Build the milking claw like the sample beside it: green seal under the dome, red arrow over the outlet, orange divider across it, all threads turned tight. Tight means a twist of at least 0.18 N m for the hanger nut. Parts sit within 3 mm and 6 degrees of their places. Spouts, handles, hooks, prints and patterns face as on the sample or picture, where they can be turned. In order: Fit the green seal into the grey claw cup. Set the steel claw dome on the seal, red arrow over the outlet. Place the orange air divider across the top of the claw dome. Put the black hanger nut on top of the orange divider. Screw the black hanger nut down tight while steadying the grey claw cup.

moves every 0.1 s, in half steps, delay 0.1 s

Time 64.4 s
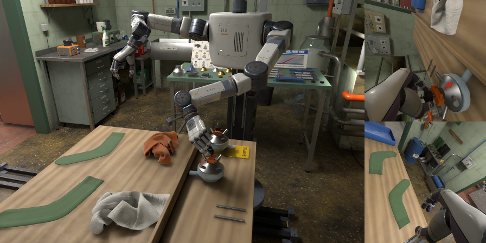C525 R426586572499600500410500457043t515518625i523576625m507576625r490540566l478540559e435529666 L522637480566575490517498599012t516473625i516437625m506455563r490457556l478458551e572578529

L502498499502500499500
L502496499
L502494499
L500494500
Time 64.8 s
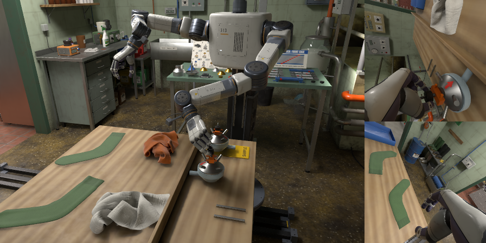C525 R426586572500600500410500457043t515518625i523576625m507576625r490540566l478540559e435529666 L522637480566574491517497599012t516473625i516437625m506455563r490457556l478458551e573577529

hold
hold
Li502516495
hold
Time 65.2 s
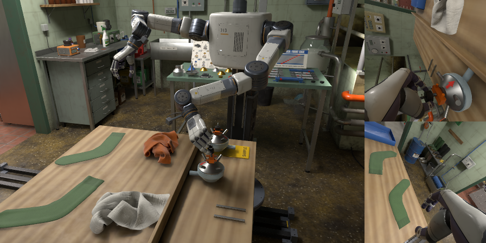C525 R426586572499600500410500457043t515518625i523576625m507576625r490540566l478540559e435529666 L522636480566574490517497599012t516473625i516437625m506455563r490457556l478458551e573577529

hold
hold
L502502499500498500500
L503502498
L505504496497496500500
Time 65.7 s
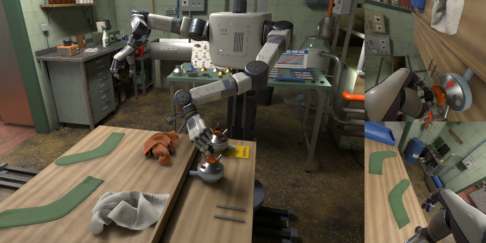C525 R426586572499600500410500457043t515518625i523576625m507576625r490540566l478540559e435529666 L523636479566574491516497599012t516473624i516436626m506455563r490457556l478458551e572577529

L505504496
L502508499
L500508500
L500510500
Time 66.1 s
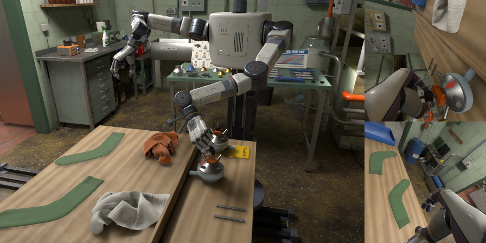C525 R426586572499600500410500457043t515518625i523576625m507576625r490540566l478540559e435529666 L523637479567574491515499599012t516473624i516436626m506455563r490457556l478458551e572578530

L500510500t503482494i501517494
L500510500
L500508500
hold
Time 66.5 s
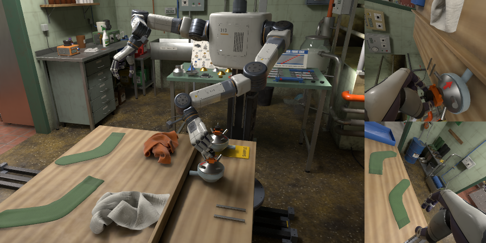C525 R426586572499600500410500457043t515518625i523576625m507576625r490540566l478540559e435529666 L523639479567574491515499599012t517473624i515437626m506455563r490457556l478458551e572579530

hold
L500500500
hold
hold
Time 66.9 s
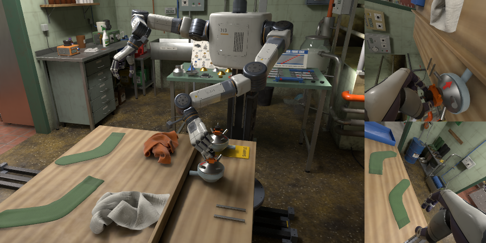C525 R426586572499600500410500457043t515518625i523576625m507576625r490540566l478540559e435529666 L523639479567574491515499599012t517473624i515436626m506455563r490457556l478458551e572579530

hold
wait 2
R518504481500498500500t500495500i500504500m500505500 Lt500491498i501509498
R537510459498494501500 Lt500499500i500500501
R557524439498488501500 Lt500502500i500498500
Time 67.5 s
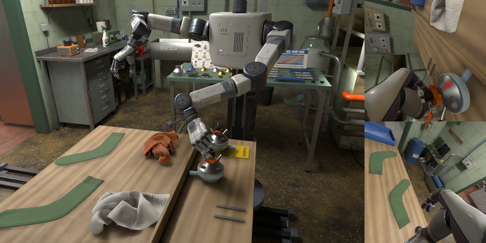C525 R428587570500600500410500456047t515516625i523578625m507578625r490540566l478540559e434528661 L523639479567574491515499599012t516473624i515435626m506455563r490457556l478458551e572579530

R567538426498484501500 L500498497t500504500i500497499
R575550420497480502500e503486402 L502476499t500509500i500490499m500500502r500501502l500501501
R576554419497478502500 L500456500500496503500t499509500i500490499m500503504r501504504l501503503
R576554422497474502500 L502454496501476514500t499504500i500494500m500502508r500501505l501502505
